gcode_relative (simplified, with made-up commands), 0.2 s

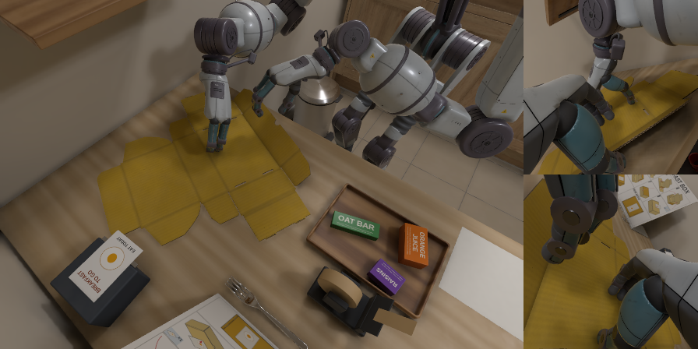R 704 -82 803, 24 -9 -97, 45 89 3, 61, tips 19 17 152, 28 98 154, 6 98 154. L 539 -45 853, 38 -6 -92, -91 16 -38, 60, tips 21 -18 153, 30 -99 155, 6 -99 154. Base. Camera 874 420 1381, -30 -46 -84, -84 55 0

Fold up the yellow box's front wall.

T1 G91 G1 X0.0 Y0.0 Z0.0 A0.0 B0.0 C0.0 S60.0
T2 G91 G1 X-0.3 Y1.1 Z-0.7 A0.1 B0.1 C-0.5 S61.6
